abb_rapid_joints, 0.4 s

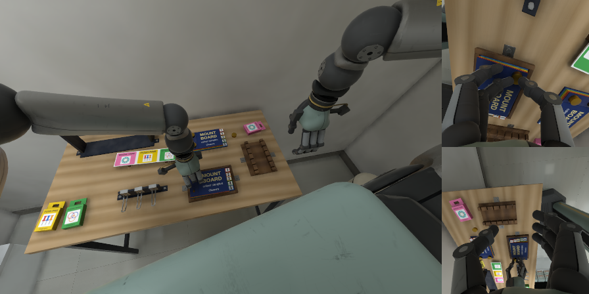R joints -2 117 6 140 -70 19 -24, 332 -377 229, 0 0 -100, -98 18 0, 60, tips 0 -39 145, 23 38 146, 0 38 146, -23 38 146. L joints 97 4 -114 102 -65 1 10, 425 -27 55, 0 0 -100, 100 5 0, 7, tips 0 14 145, 23 -30 147, 0 -10 145, -23 -29 146. Torso joints 760. Base. Head -22 55. Camera 118 -29 656, 53 -21 -82, -37 -93 0
T_ROB_R: MoveAbsJ [-2.2,117.4,5.8,140.1,-70.0,19.2,-24.2], vmax, fine, tool0;
T_ROB_R: g_MoveTo 59.5;
T_ROB_R: Set_thumb [0.0,-39.5,144.9];
T_ROB_R: Set_index [23.0,37.7,146.4];
T_ROB_R: Set_middle [0.0,37.8,146.1];
T_ROB_R: Set_ring [-23.0,38.1,146.2];
T_ROB_L: MoveAbsJ [96.5,4.3,-114.1,102.4,-65.4,1.2,10.1], vmax, fine, tool0;
T_ROB_L: g_MoveTo 6.6;
T_ROB_L: Set_thumb [0.0,13.9,145.2];
T_ROB_L: Set_index [23.0,-29.8,146.8];
T_ROB_L: Set_middle [0.0,-10.4,145.0];
T_ROB_L: Set_ring [-23.0,-29.3,146.4];
Set_torso [759.8];
Set_base [0.0,0.0,0.0];
Set_head [-21.7,55.1];

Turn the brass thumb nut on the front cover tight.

T_ROB_R: MoveAbsJ [-3.1,117.7,6.2,139.3,-69.8,19.4,-24.6], vmax, fine, tool0;
T_ROB_R: g_MoveTo 60.2;
T_ROB_R: Set_thumb [0.0,-39.9,144.9];
T_ROB_R: Set_index [23.0,37.6,146.5];
T_ROB_R: Set_middle [0.0,38.1,146.1];
T_ROB_R: Set_ring [-23.0,38.9,146.2];
T_ROB_L: MoveAbsJ [96.0,3.5,-116.5,100.9,-63.0,1.0,-1.3], vmax, fine, tool0;
T_ROB_L: g_MoveTo 0.0;
T_ROB_L: Set_thumb [0.0,10.4,144.6];
T_ROB_L: Set_index [23.0,-29.7,147.0];
T_ROB_L: Set_middle [0.0,-7.8,146.8];
T_ROB_L: Set_ring [-23.0,-29.4,146.4];
Set_torso [758.3];
Set_base [-0.2,0.0,0.0];
